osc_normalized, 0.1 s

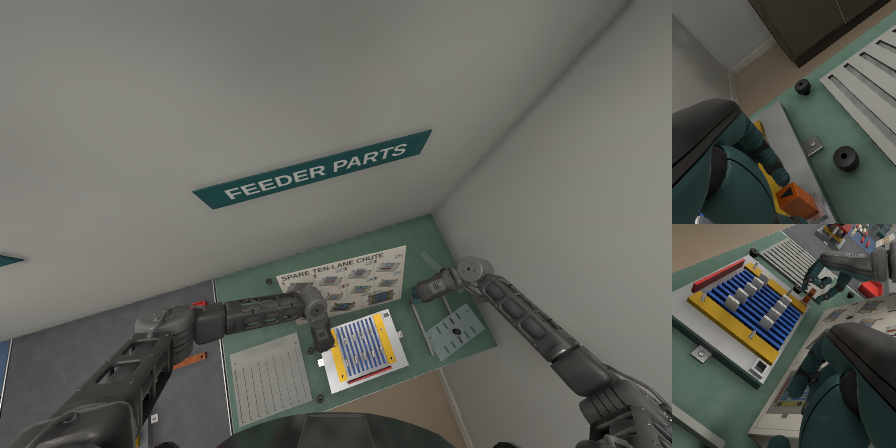R 280 -300 137, 0 0 -100, -38 92 0, 21, tips 17 21 106, 17 72 107, 6 44 74, -10 41 66. L 140 51 64, -3 -2 -100, 95 30 -4, 17, tips 15 -24 125, 15 -69 126, 6 -44 74, -10 -40 66. Base. Head 0 69. Camera 216 0 991, 36 0 -93, 0 -100 0

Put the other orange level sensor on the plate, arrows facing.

[0.000, 0.000, 0.000, 0.000, 0.000, 0.000, 0.55, 0.000, 0.000, 0.000, 0.000, 0.000, 0.000, 0.000, 0.000, 0.000, 0.000, 0.000, 0.000, 0.005, 0.024, 0.069, 0.000, 0.001, 0.028, 0.65, 0.000, 0.000, 0.000, 0.000, 0.000, 0.000, 0.000, 0.000, 0.000, 0.000, 0.000, 0.000, 0.000, 0.000, 0.000, 0.000, 0.000]
